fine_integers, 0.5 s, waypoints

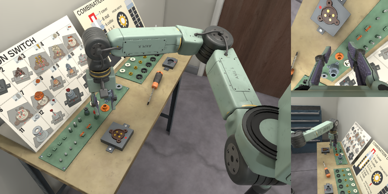R 689 -72 902, 0 1 -100, 77 64 0, 45. Base. Camera 359 332 1457, 28 -65 -71, -90 -43 4
68859,-7241,90191,-13233,-28435,-75,4494,0,0,0

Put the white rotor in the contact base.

76670,-11413,88365,-3606,-31274,-15,4499,3,12,5
